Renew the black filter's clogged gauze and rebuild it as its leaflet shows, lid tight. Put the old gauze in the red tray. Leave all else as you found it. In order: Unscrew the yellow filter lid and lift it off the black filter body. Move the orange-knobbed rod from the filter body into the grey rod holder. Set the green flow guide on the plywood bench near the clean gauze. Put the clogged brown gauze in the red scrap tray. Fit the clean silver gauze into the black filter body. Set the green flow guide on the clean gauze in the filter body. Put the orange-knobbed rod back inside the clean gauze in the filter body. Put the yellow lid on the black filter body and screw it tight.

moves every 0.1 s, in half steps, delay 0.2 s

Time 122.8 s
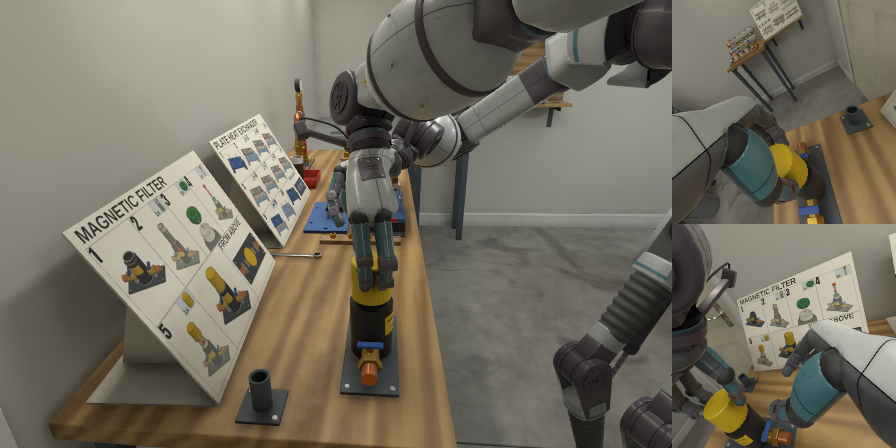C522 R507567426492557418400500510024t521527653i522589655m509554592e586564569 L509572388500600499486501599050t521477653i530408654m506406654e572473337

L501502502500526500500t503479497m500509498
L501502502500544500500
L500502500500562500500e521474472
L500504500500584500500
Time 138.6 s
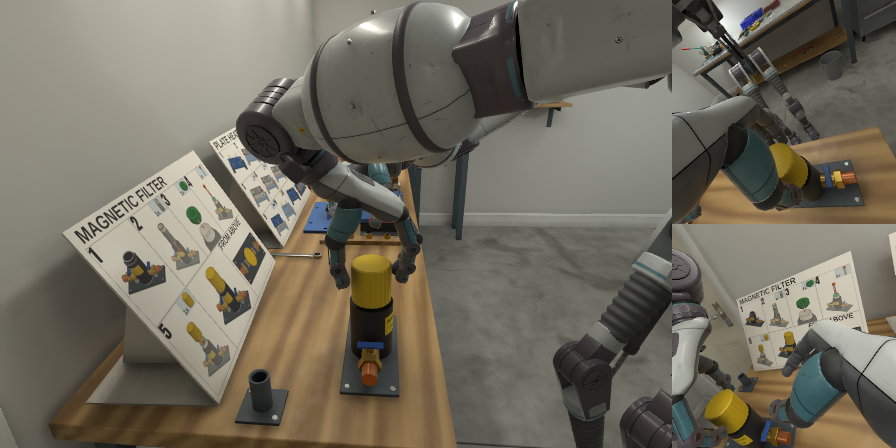C522 R507568426492557418400500510024t521527653i522589655m509554592e586564569 L511573387500600499405499469069t522487653i530398655m506397655e574492330

L501496502503386500500e573494408
L502500503503386500500e577488410
L500498503502388503500e579474416
L500496503502396503500e574464429
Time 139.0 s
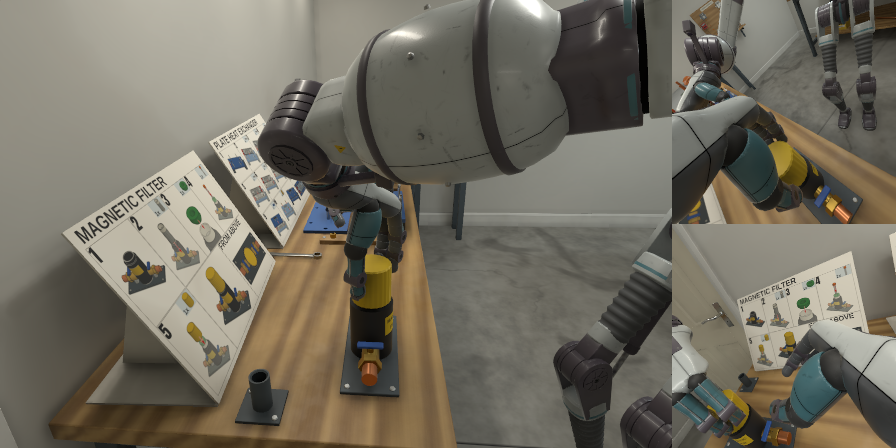C522 R507568425492557418400500510024t521527653i522589655m509554592e586564569 L512574387501600498455499410069t522487653i530398655m506397655e586492314

L502498503502404503500e562448449
L501496504502418503500
L500498503502432503500e531432484
L498500504502438503500e514416505
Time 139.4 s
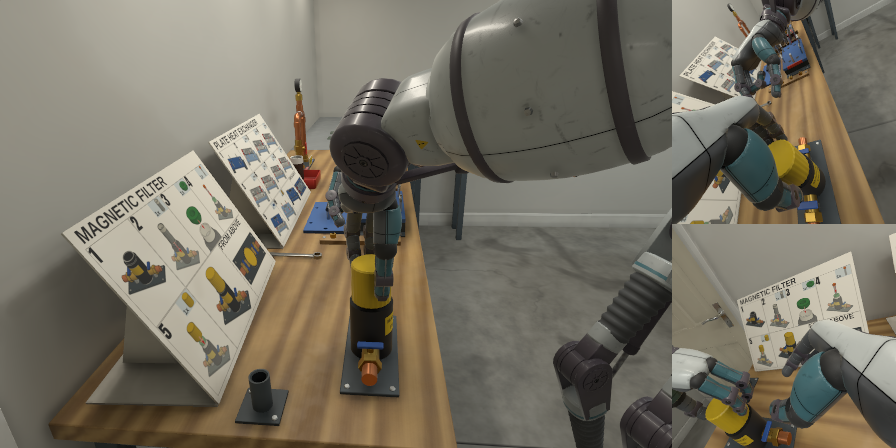C522 R507567426492557418400500510024t521527653i522589655m509554592e586564569 L512573387501600498532498405069t522487653i530398655m506397655e601480300

Re499506498 L498500504502444503500e500396527
L500496503501458502500
L500496500500472503500
L500502500498478501500
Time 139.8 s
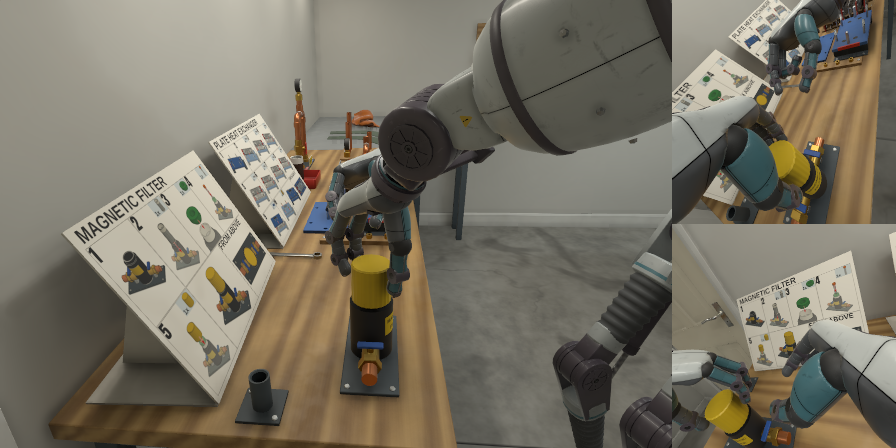C522 R507568426492557418400500510024t521527653i522589655m509554592e586565569 L511574388501600500564500423069t522487653i530398655m506397655e602467302

L498502501500480500500
L498500501500480500500
L502500499499482498500e480430563
L500496500497482500500e488454541
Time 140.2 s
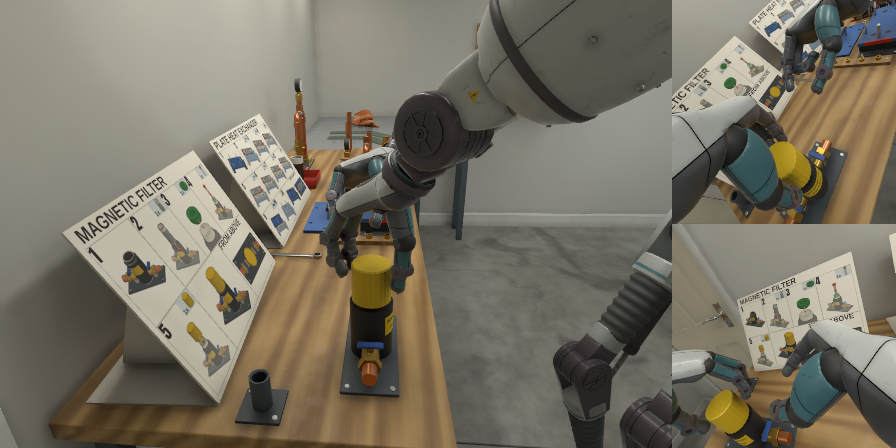C522 R507567426492557418400500510024t521527653i522589655m509554592e586565569 L511573388500600500575500434069t522487653i530398655m506397655e599452311

L500500500498480501500e500494503
L502504499500480500500
L499500498500480500500
L497498500500476500500
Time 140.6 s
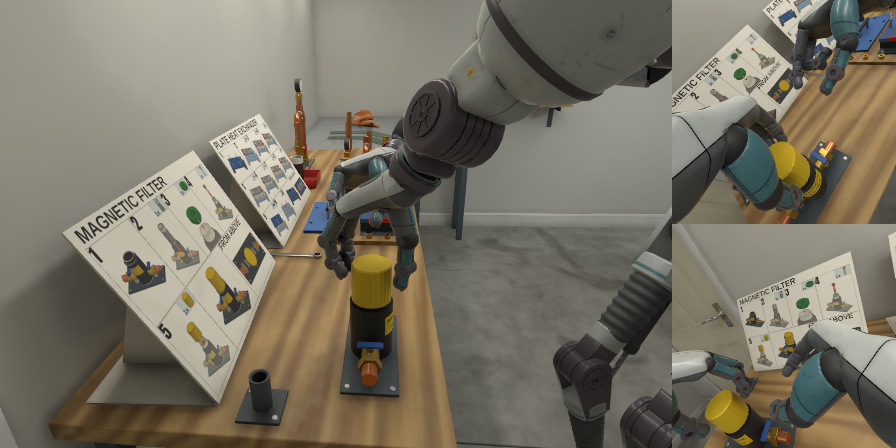C522 R507568426492557418400500510024t521527653i522589655m509554592e586564569 L512573389500600499584499445069t522487653i530398655m506397655e597443319

L497500502500458500500
L497500502498438501500e506566461
L498500501500422503500
L496498501500408503500e468536517
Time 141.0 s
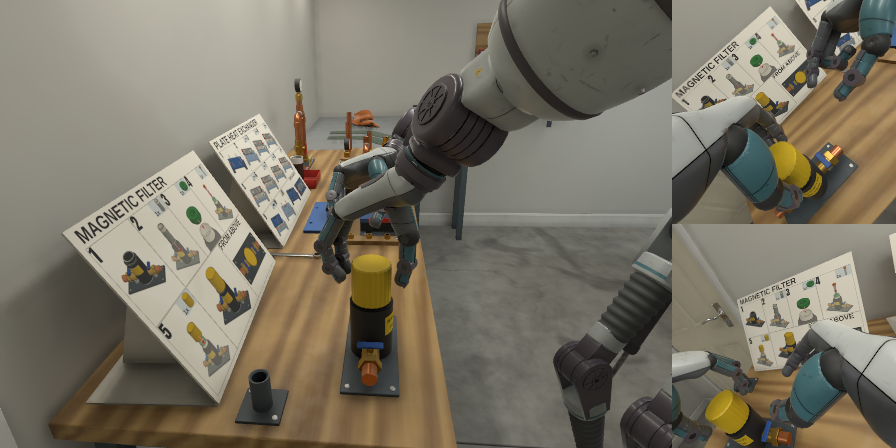C522 R507567426492557418400500510024t521527653i522589655m509554592e586564569 L511573389501600500594499467069t522487653i530398655m506397655e599453310

L494500502498396501500e444518549
L494500505497388500500e428512574
L498502504497386500500e424514585
L498500501497386500500e428518587
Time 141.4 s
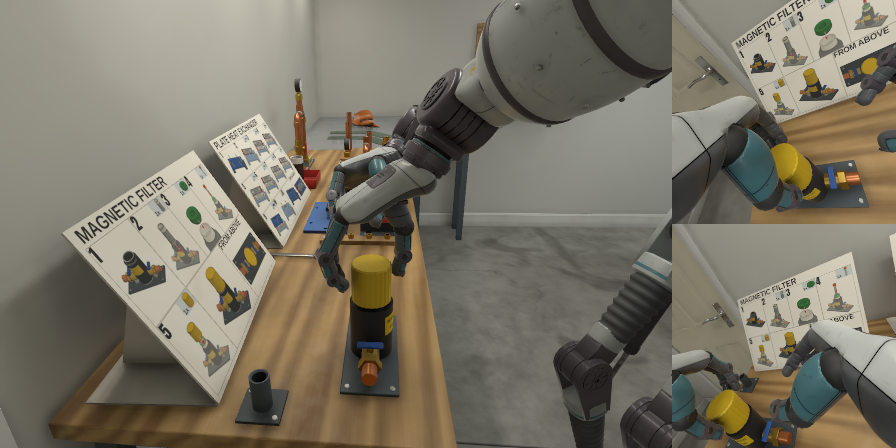C522 R507567426492557418400500510024t521527653i522589655m509554592e586564569 L510573388500600501590499543069t522487653i530398655m506397655e590462315

L498500501496388498500e434520585
L500504500496388498500
L500502500496390498500e448532574
L500500500498406497500e461516564
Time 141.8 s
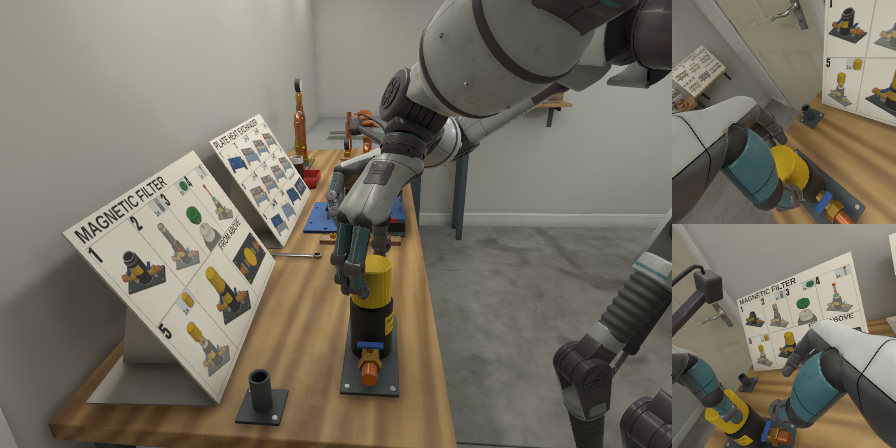C522 R507568426492557418400500510024t521527653i522589655m509554592e586564569 L509573388499600501540499592069t522487653i530398655m506397655e580465327

L500500500498428497500
L501504502499460496500
L501502502
hold
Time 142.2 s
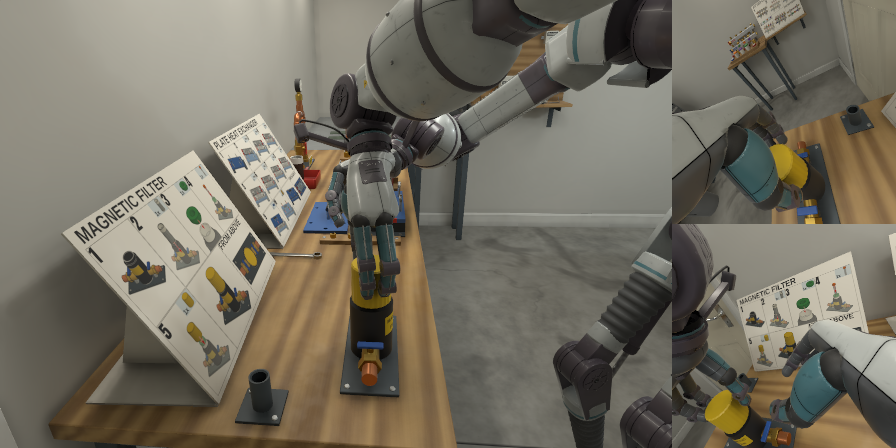C522 R507568426492557418400500510024t521527653i522589655m509554592e586564569 L509573388499600500480500598069t522487653i530398655m506397655e572470339

L503500500500500500500
L501500502
hold
Lt500497500i500502500m500502500
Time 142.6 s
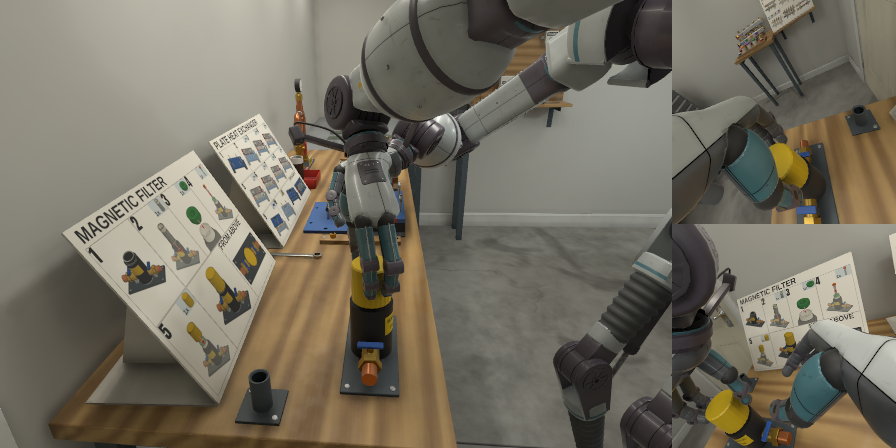C522 R507567426492557418400500510024t521527653i522589655m509554592e586564569 L510573388500600500478500597069t522487653i530398655m506397655e571472340

Lt500494500i500505500m500505500
Lt500491500i500508500m500509500
Lt500490500i500506500m500505500
Lt500496500i500505500m500505500
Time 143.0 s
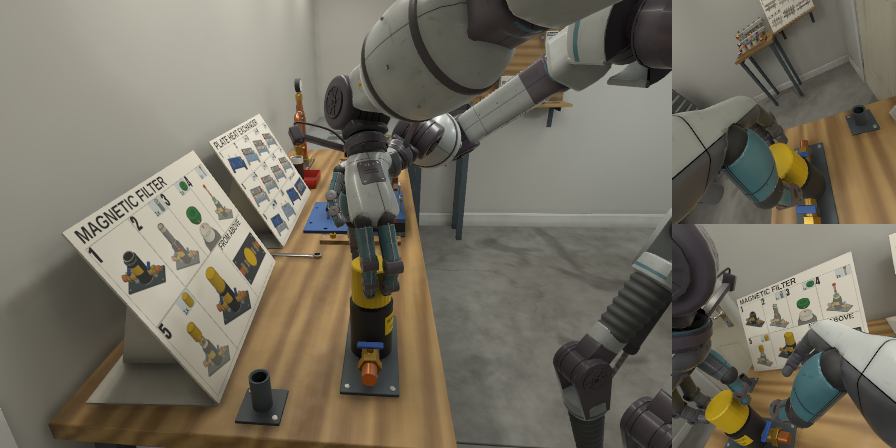C522 R507567426492557418400500510024t521527653i522589655m509554592e586564569 L510573388500600500478500597059t522482653i530402655m506402655e571472340

Lt500502500i500501500m500501500
Lt500488498i500509498m500506498
Lt502473494i500518496m501510497
L500500500500504500500t503463490i500523494m501513496
L498498501500526500500t502467492i499521496e506482495
L500498500500552500500i499521496m500514497
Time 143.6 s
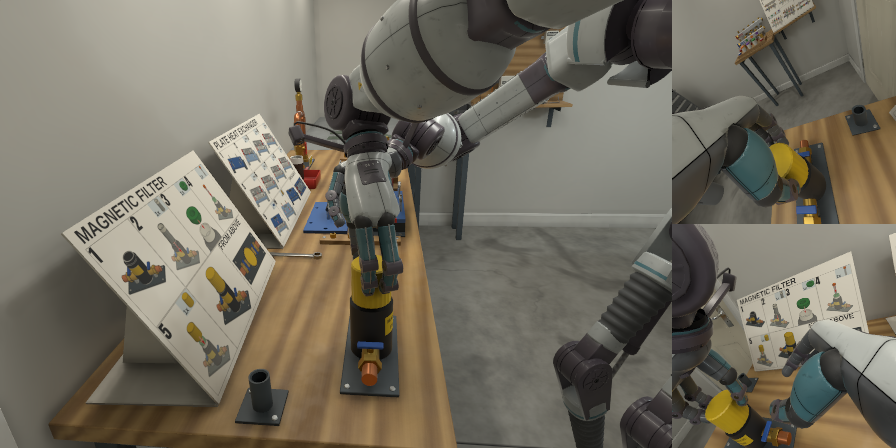C522 R507568426492557418400500510024t521527653i522589655m509554592e586564569 L510573388500600500478500597051t522477653i530407654m506406654e571472340

L501500502500582500500t502470493i499520496m500513497
L503500500500602500500t503473494i499517497m500511498e537464450
L503500500500612500500t502477495i499514497m501509498e549458436
L504500499501614502500t501480496i499512498m501508498e560468423
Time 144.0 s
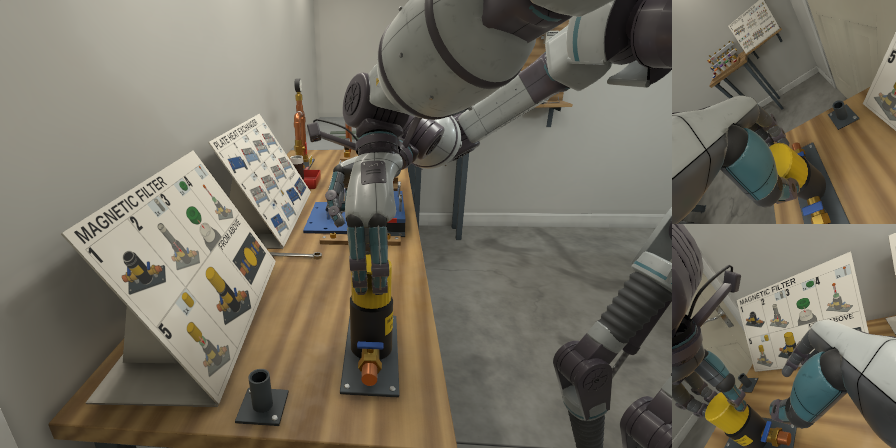C522 R507567426492557418400500510024t521527653i522589655m509554592e586564569 L509573388501600500512500599049t521477653i530408654m505406654e574468336

L503500498503616500500t500482497i500510498m501507498e568480414
L504500495503616500500t500483498i500509499m501506499e574486412
L504500495503614500500t500484498e575490416
L505500494503612500500t499483497m500505499e570486430
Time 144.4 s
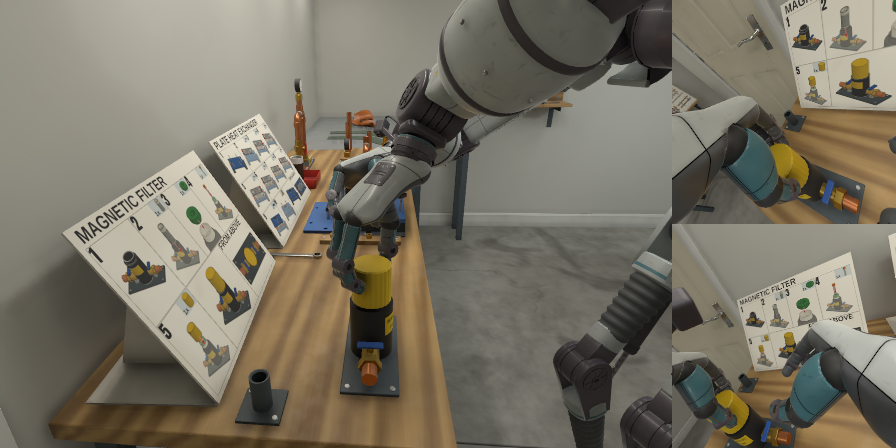C522 R507567426492557418400500510024t521527653i522589655m509554592e586564569 L510573389501600499580500560050t523478653i530408654m505407654e585461322

L504502492503600500500e554476455
L502502493503586500500t498484497e530462487
L502502493502574499500t497484497
L500502493502554499500
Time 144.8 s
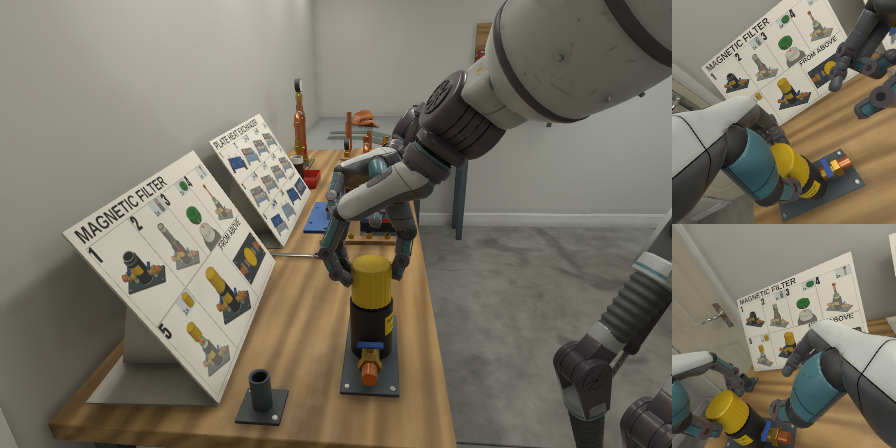C522 R507568426492557418400500510024t521527653i522589655m509554592e586564569 L511573389500600499599499486051t524478653i530408655m506407655e598457310

L498502491502534499500t497484497m501507498
L498500491502522499500t497483497i499511498e488456541
L496500491500520500500e495484516
L496500491500520500500e503514488
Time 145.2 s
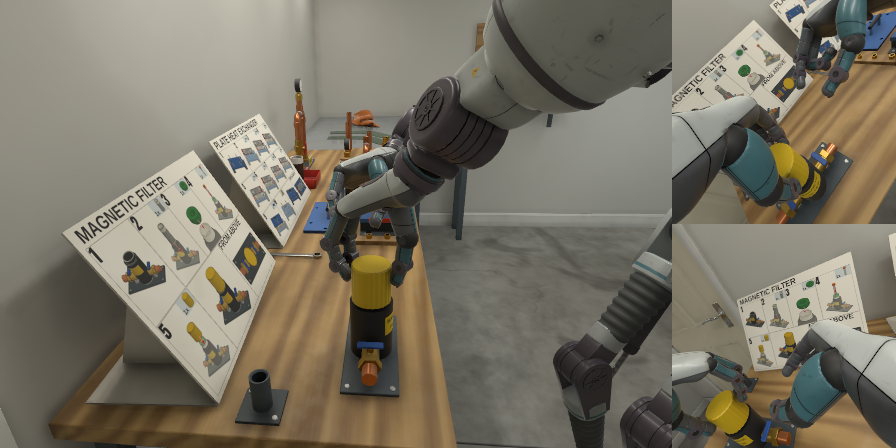C522 R507567426492557418400500510024t521527653i522589655m509554592e586564569 L512573389500600499585500447051t524477653i530407655m506406655e597445316

L495502494499520498500e510546460
L495502494499520498500e521576434
L497500492502522499500e524586432
L497500492502522499500t496482497e521580444
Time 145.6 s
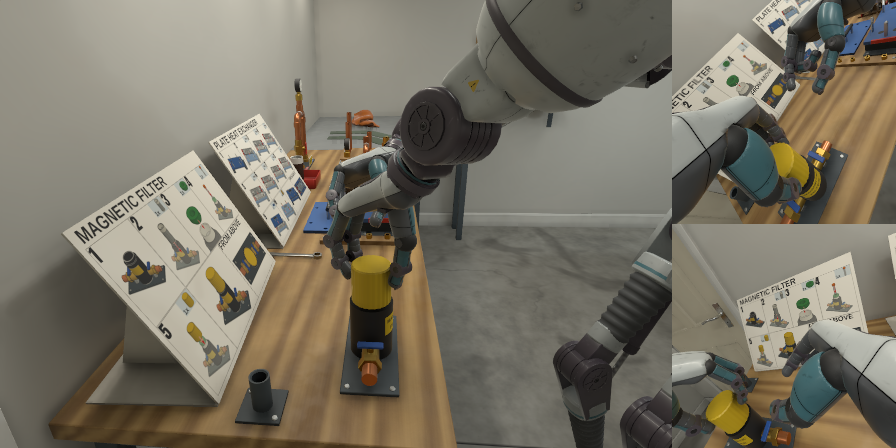C522 R507567426492557418400500510024t521527653i522589655m509554592e586564569 L512573389500600499575499434051t524478653i530408655m506406654e599451312

L497500492502520499500e518574454
Re502498499 L495500494500528500500e514582459
L497500492500546500500e509596466
L496500491502558499500e500600477
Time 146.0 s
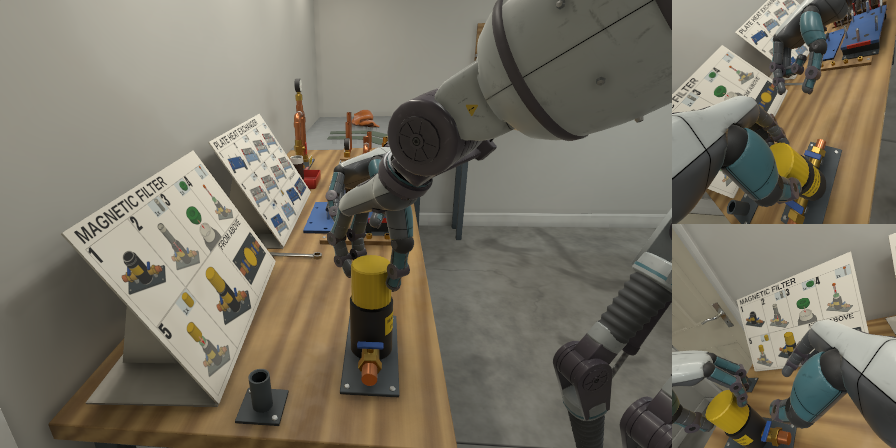C522 R507567426492557418400500510024t521527653i522589655m509554592e586564569 L512573389500600499565500424051t524477653i530407655m506406654e601462304

L496500491502562499500
L496500491502574499500
L495500494500588500500
L494502492500600497500
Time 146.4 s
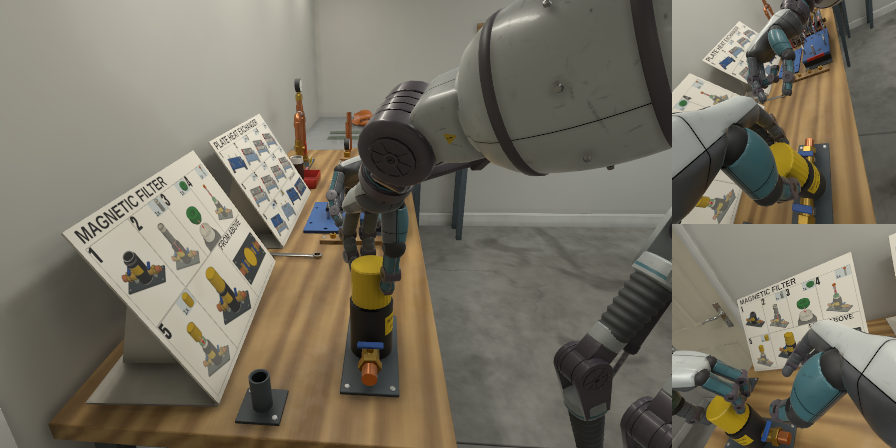C522 R507568426492557418400500510024t521527653i522589655m509554592e586564569 L513574388500600499533500405051t523477653i530407655m506405655e602481300

L495500494499608498500e422538573
L494500495499612498500e418518587
L495500496499614498500e418508594
L495500496498616497500e424490599
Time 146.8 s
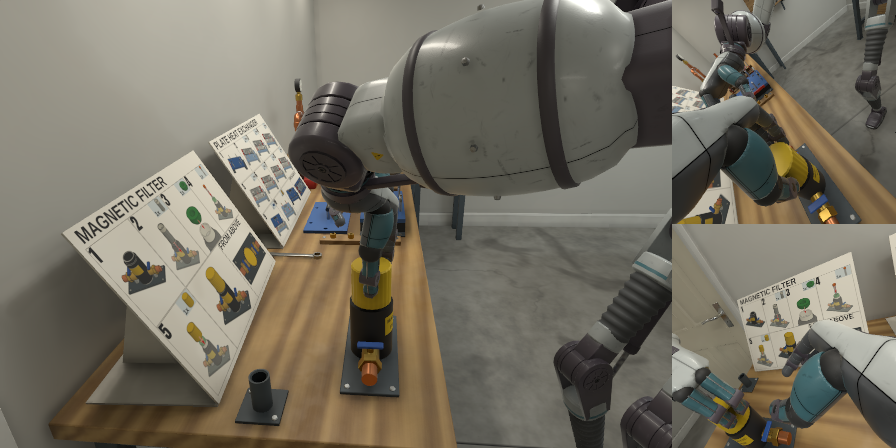C522 R507568425492557418400500510024t521527653i522589655m509554592e586564568 L512574387499600500456500410050t521476653i530406655m506405655e587494312

L496500498496616498500e433476598
L496500501496604498500
L498500501496584498500t502484497m500509498e466484558
L500500500497556500500
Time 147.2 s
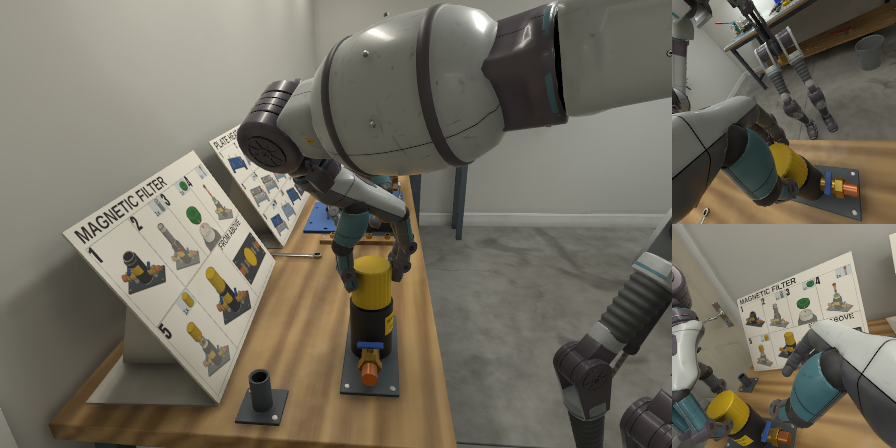C522 R507567426492557418400500510024t521527653i522589655m509554592e586564568 L512574386499600501408500462050t520477653i530407655m506405655e577493326

L500500500497526500500
hold
L503500500
hold
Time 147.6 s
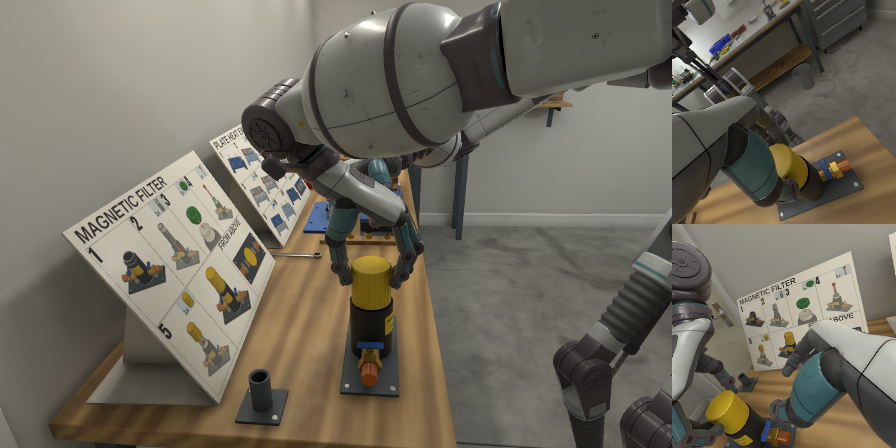C522 R507568426492557418400500510024t521527653i522589655m509554592e586564569 L511574386500600500400500504051t520478653i530408654m505406654e572491334

hold
L500500500500504500500t501491499i500505499m500503499
Lt500499500i500499500m500499500
Lt500501500
L502500499500498500500
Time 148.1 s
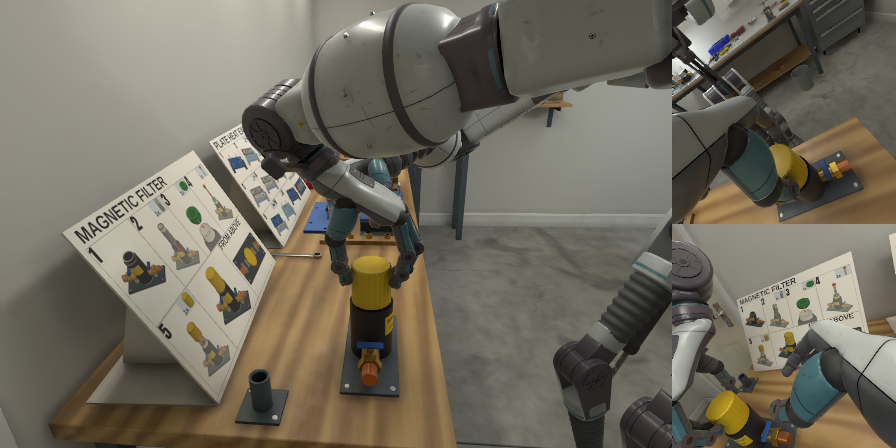C522 R507568426492557418400500510024t521527653i522589655m509554592e586564569 L511574386500600500400500504051t520478653i530408654m505406654e572491334

L502500499500492500500t500501500i500499500m500499500
L500500500500484500500
L501500502500466500500t500504500i500495500m500495500e506502488
L501500502500444500500t500507500i500491500m500492500
